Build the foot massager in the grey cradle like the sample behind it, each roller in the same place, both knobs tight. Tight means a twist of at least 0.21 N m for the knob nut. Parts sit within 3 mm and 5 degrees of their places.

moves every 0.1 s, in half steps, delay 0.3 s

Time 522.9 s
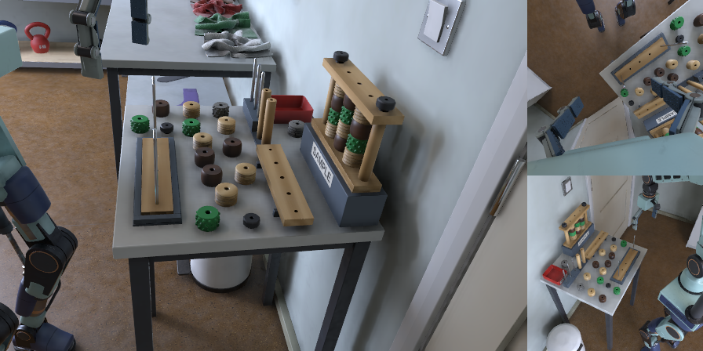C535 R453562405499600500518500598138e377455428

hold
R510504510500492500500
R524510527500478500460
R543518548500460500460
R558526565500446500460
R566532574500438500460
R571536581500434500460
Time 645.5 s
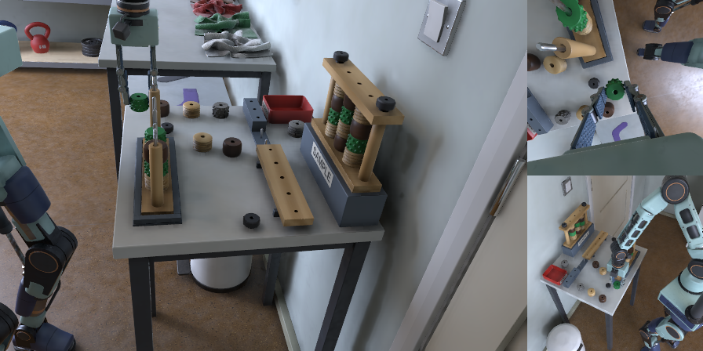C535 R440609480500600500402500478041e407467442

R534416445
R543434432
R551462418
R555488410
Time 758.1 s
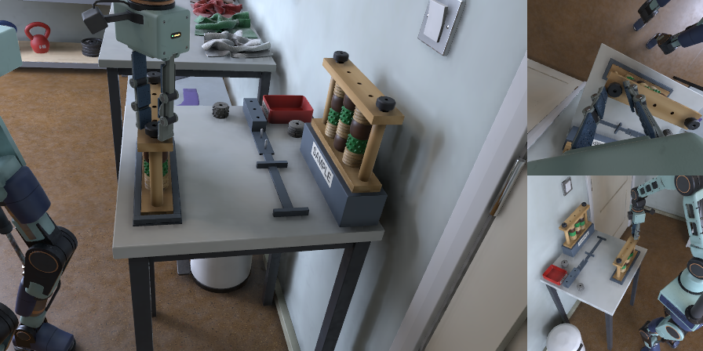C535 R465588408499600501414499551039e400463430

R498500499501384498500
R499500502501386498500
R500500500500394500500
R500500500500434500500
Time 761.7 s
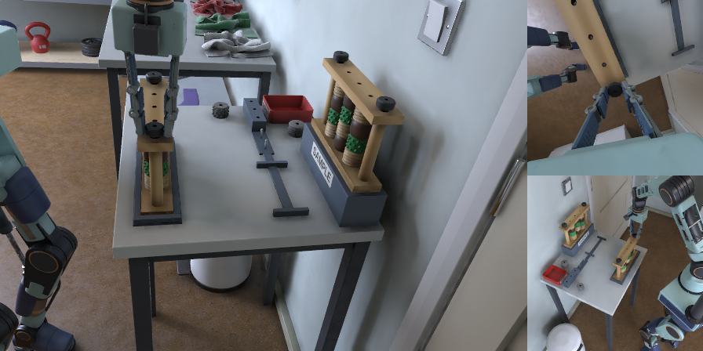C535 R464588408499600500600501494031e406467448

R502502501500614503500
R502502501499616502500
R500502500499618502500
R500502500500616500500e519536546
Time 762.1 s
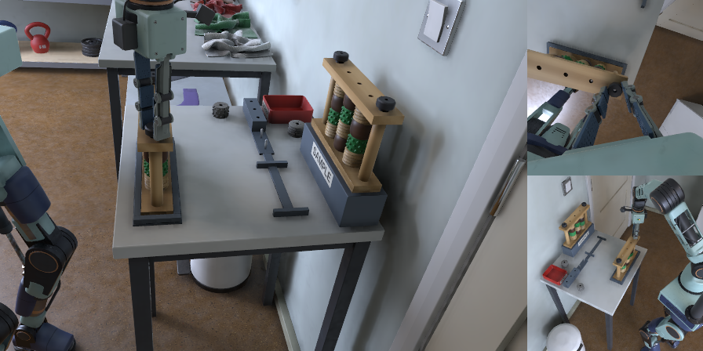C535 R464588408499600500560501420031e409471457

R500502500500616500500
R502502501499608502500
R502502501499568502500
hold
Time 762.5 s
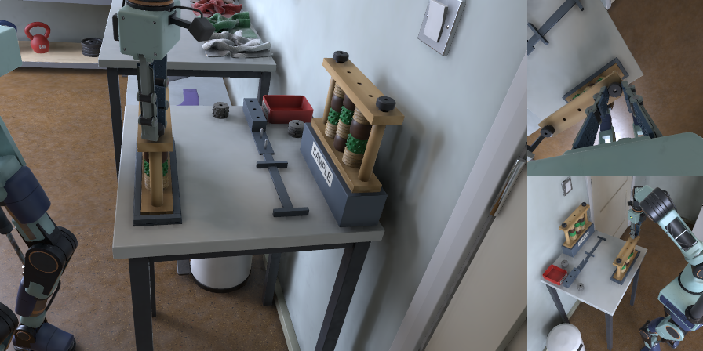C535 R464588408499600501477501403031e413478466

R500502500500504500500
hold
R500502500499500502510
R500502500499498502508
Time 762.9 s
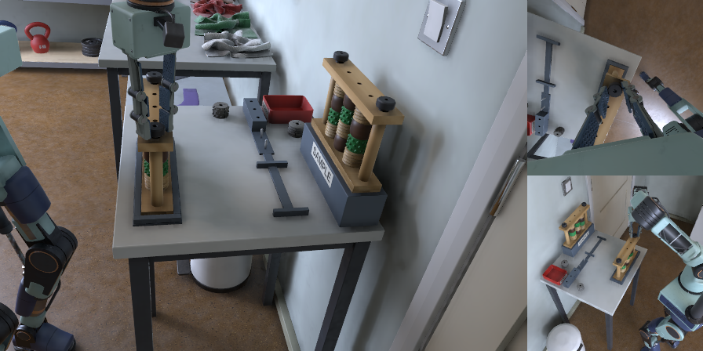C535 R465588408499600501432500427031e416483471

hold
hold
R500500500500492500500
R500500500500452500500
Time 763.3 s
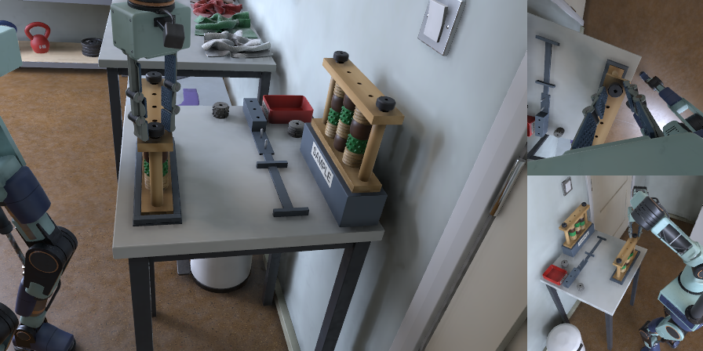C535 R465589408499600500432499427039e416483471

R500500500501410498500
R498500499501390498500
R498500499500384500500
R500500500500384500500
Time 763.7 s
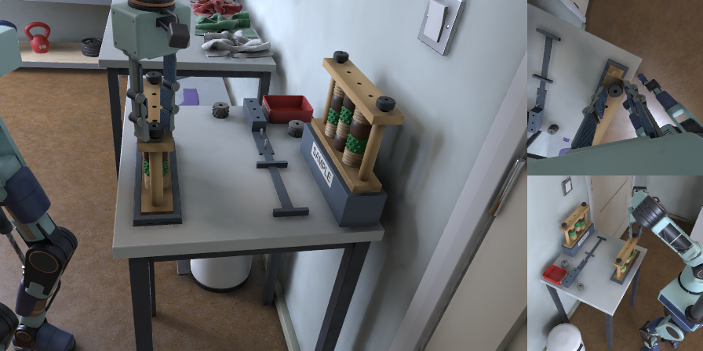C535 R465589408499600500444499417039e415481470

R502498501500382500500e485474462
R500498500501384498500
R500500500501386498500
R498500499500384500500
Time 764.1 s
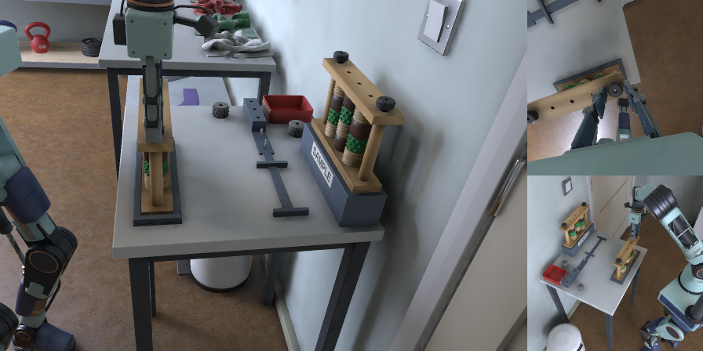C535 R464589408499600500525501403039e411474461

R500500500500384500500
R500500500500386500500
R500500500500386500500
R500500500502382501500e490490471
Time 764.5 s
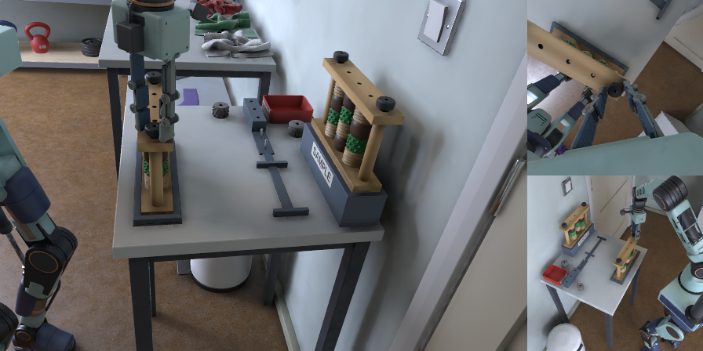C535 R464589408499600500590501457039e408469452

R500498500503384500500
R500500500501386498500
R500500500500384500500
R500500500500384500500
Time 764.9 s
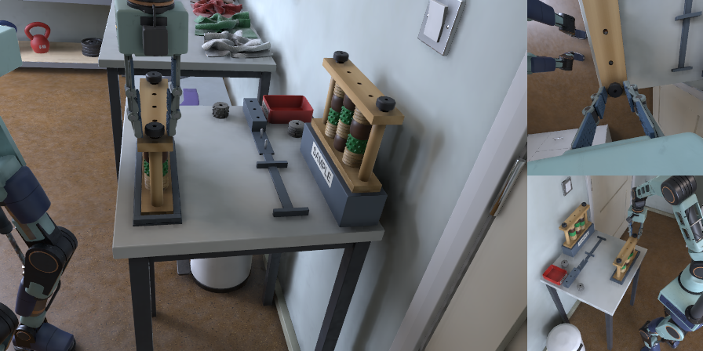C535 R464589408499600500591501542039e405466445

R500500500500386500500
R498500499500384500500
R500500500500386500500
R500500500502384501500e495498481
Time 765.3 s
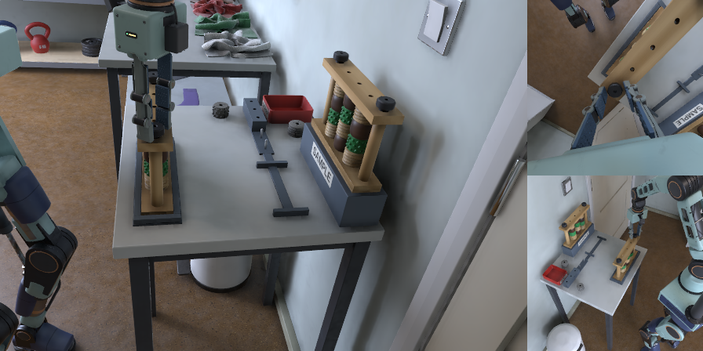C535 R465589408499600500527500596039e403464438

R500498500502384501500
R500500500501384498500
R500500500501384498500
R500500500500384500500
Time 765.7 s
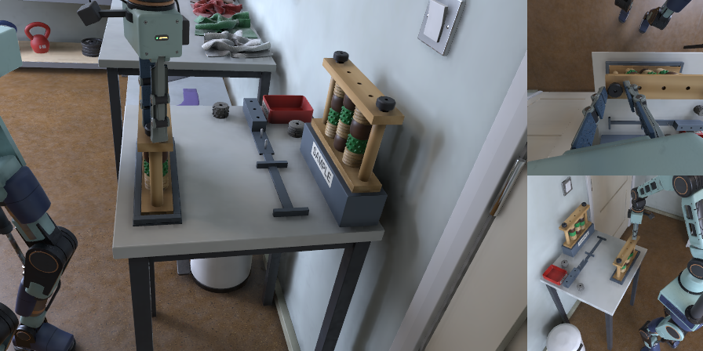C535 R464589408499600500444499583039e401463433

R500500500500386500500
R500500500500386500500
R500500500501386498500
R500500500503386500500e495500483
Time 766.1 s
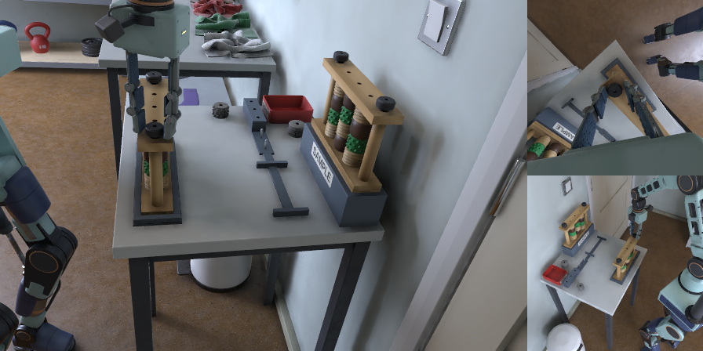C535 R465588408499600500400499510039e400463428

R498500499500392500500
R500500500500434500500
R500500500500478500500
hold
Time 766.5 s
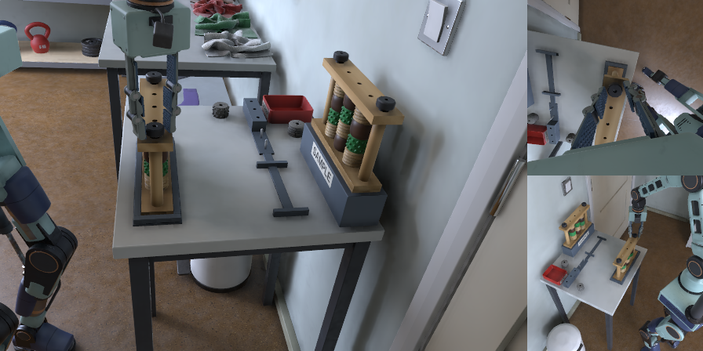C535 R464588408499600501428500430039e398463423

hold
R500500500500500500481
hold
hold
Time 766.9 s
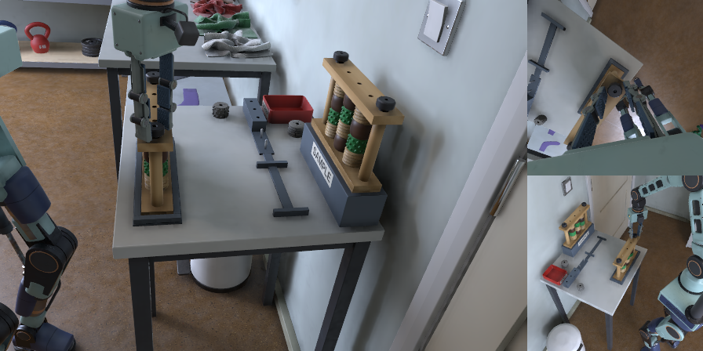C535 R465588408499600500452500412039e398463422

hold
hold
hold
R500500500500508500500
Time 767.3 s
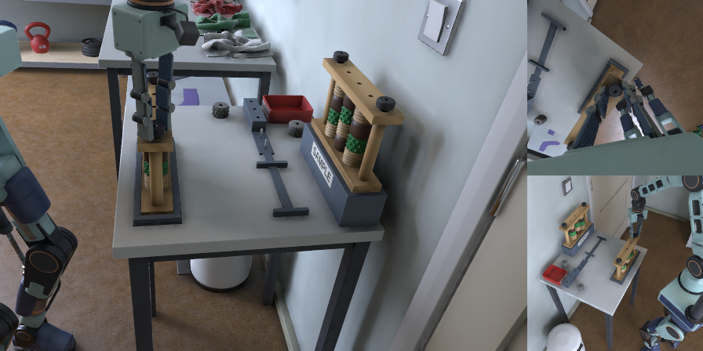C535 R465588408499600500452500412031e398463422

R500500500500546500500
R500500500500586500500
R500500500500604500500
R500500500500610500500
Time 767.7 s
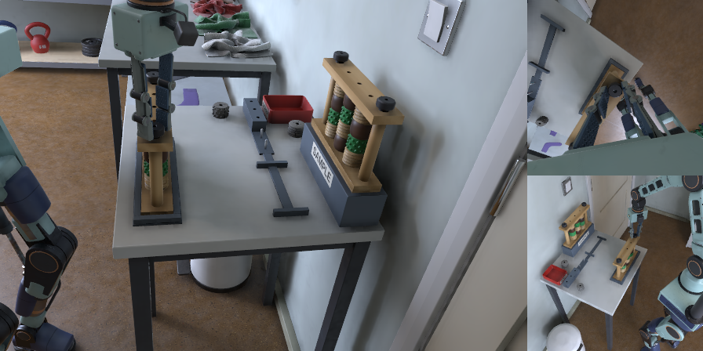C535 R465588408499600500446500416030e398463422

R500500500500610500500
R500500500499608502500
R500500500499606502500
R500500500499608502500
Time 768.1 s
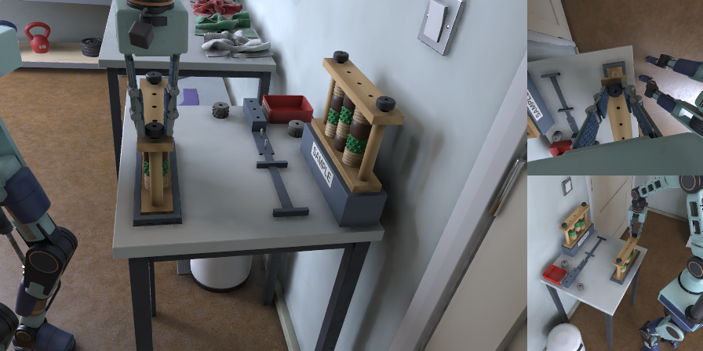C535 R465588408499600501402499478030e399463425

R500500500500610500500
R500500500500608500500e509502528
R500500500499608502500
R500500500499610502500
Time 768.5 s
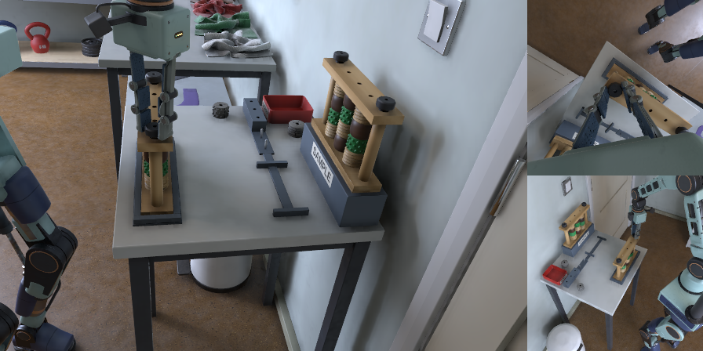C535 R464588408499600500417499556030e400463429

R500500500500610500500
R500500500500608500500
R500500500500606500500
R500500500500610500500
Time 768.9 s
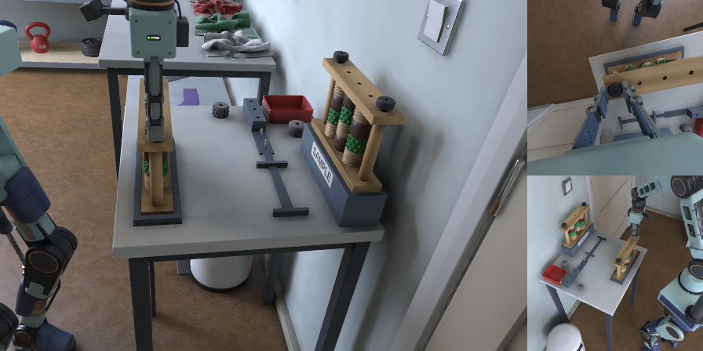C535 R464588408499600500484500599030e402464435

R500500500500608500500e512508530
R500500500500608500500
R500500500500610500500
R500500500500608500500
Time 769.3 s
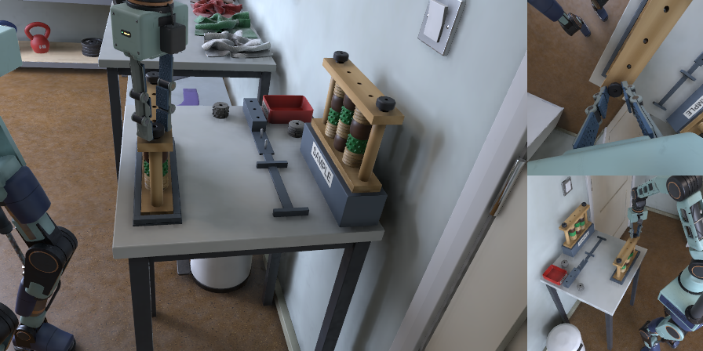C535 R464589408499600500560500580030e403464440

R500500500499608502500
R500500500499610502500
R500500500499606502500e515518538
R500500500500608500500
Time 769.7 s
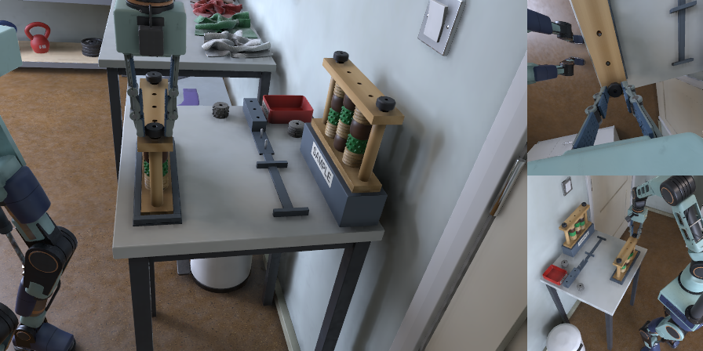C535 R464589408499600500600501510030e405466446

R500500500499610502500
R500500500500604503500
R500500500500580500500
R500500500500492500500
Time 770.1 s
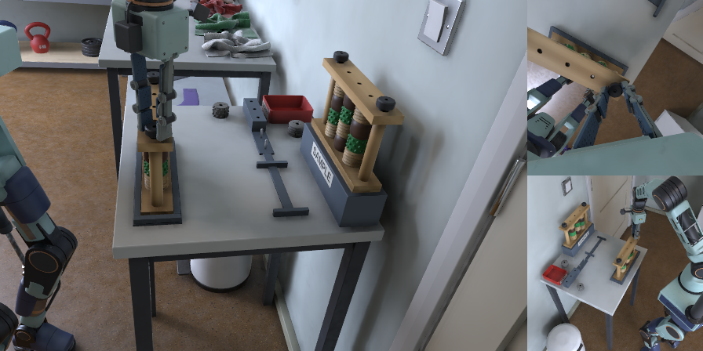C535 R464589408500600500582500443030e408469454

hold
hold
hold
hold
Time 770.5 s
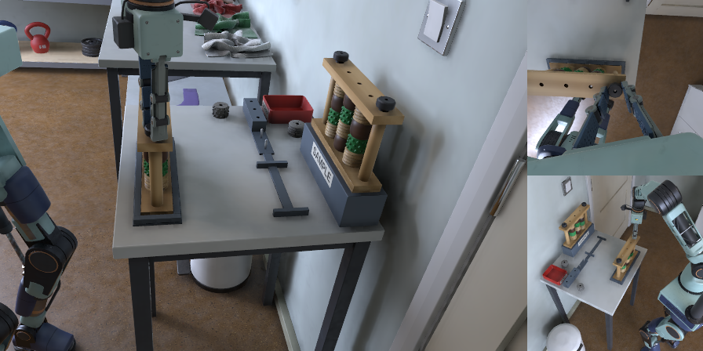C535 R465589408499600500555501416030e410472458

R500500500500528500500
R500500500500554500500
R500500500500542500500
R500500500500518500500
hold
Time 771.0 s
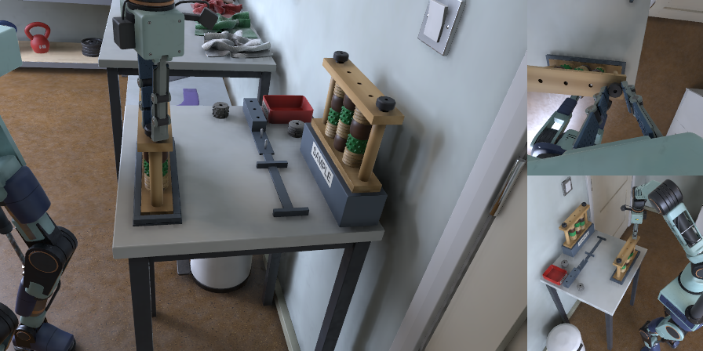C535 R465589408499600500550501413030e410472458

hold
R500500500500502500510
R500494500
R497470500500500500500
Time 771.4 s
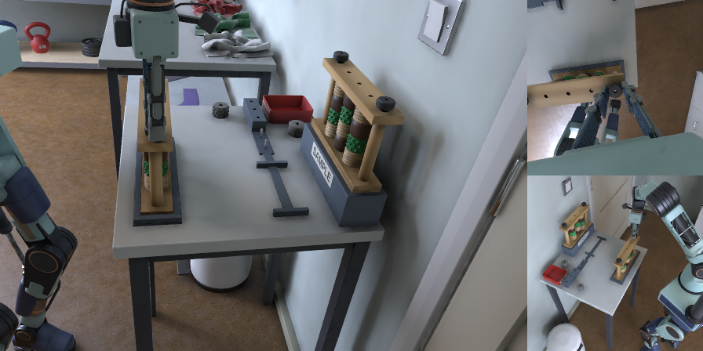C535 R465589408499600500534501406030e410473459

R495442503
R486418514500498500500
R478412524500498500519e435464507
R478426524
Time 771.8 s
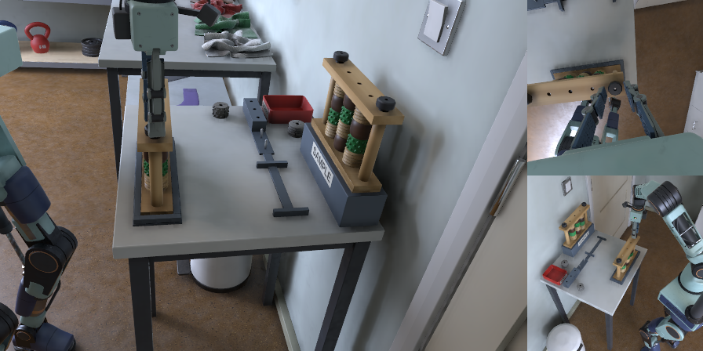C535 R464584408499600500534500406040e409472459

R484450520
R491472511
R496490505
R500498500
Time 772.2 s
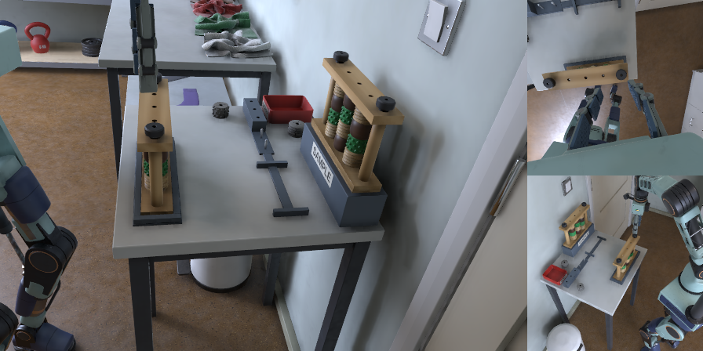C535 R460567412500600500535500406060e396464460

hold
hold
hold
hold
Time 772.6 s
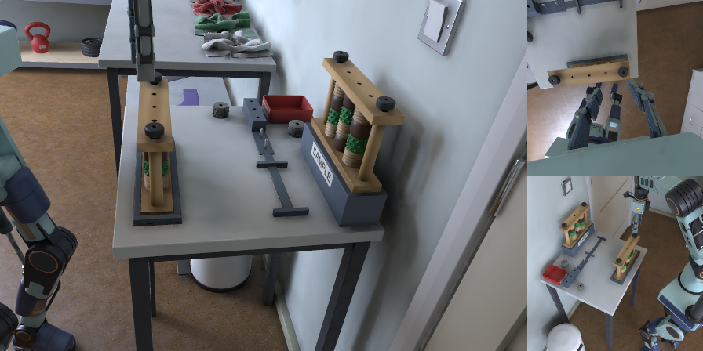C535 R459565413499600500535500406060e393463460

hold
hold
hold
hold
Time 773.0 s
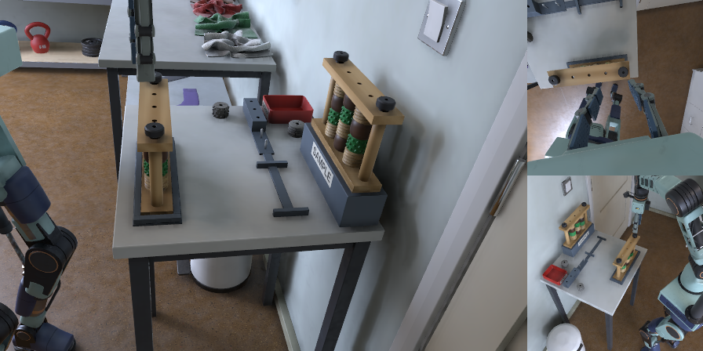C535 R459565413499600500535500406059e393463460

hold
hold
hold
hold
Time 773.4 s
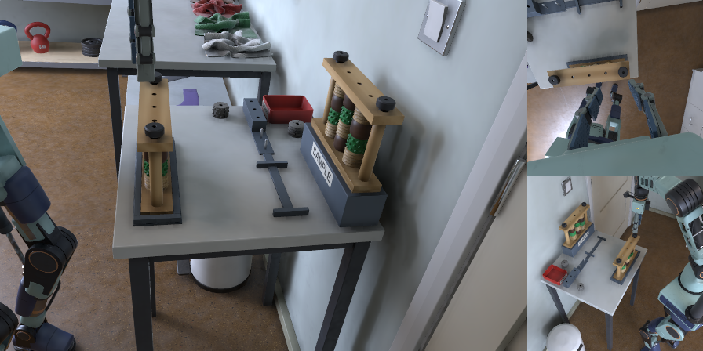C535 R459565413499600500535500406059e393463460

done
